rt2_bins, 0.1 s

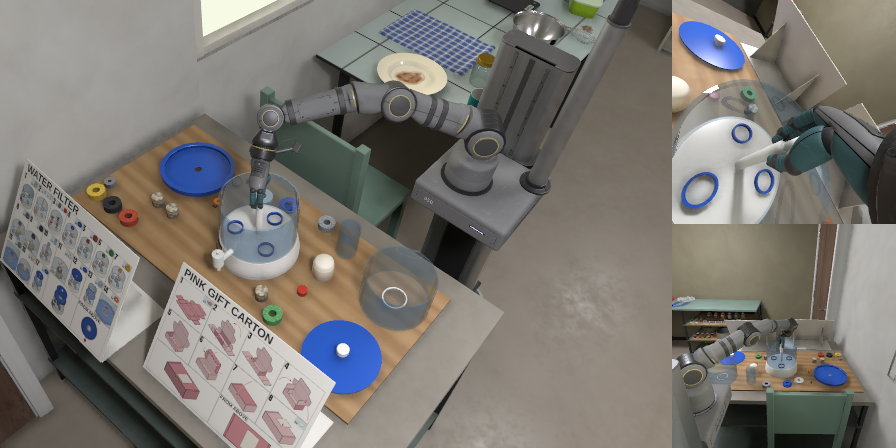R 546 -341 194, 0 0 -100, 91 41 0, 14, tips 12 23 105, 21 50 106, 6 50 106. Base. Camera 1314 358 1317, -57 -34 -75, -62 78 11

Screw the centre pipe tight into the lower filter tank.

0 128 128 128 128 128 128 255 128 132 127 127 127 127 128 127 127 128 128 128
